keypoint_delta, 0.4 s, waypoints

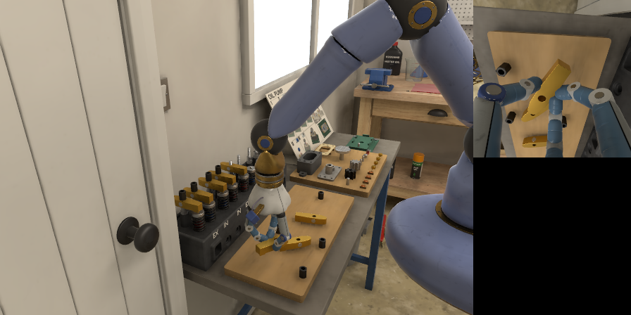R 58 506 680, 1 100 1, -55 0 83, 14, tips 0 -23 145, 6 9 141, -6 9 141. Base. Camera 594, -1 40 92, 100 3 0

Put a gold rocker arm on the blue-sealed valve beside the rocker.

R484452583497500520499500481t500515493i506488500m493488500 B500500500
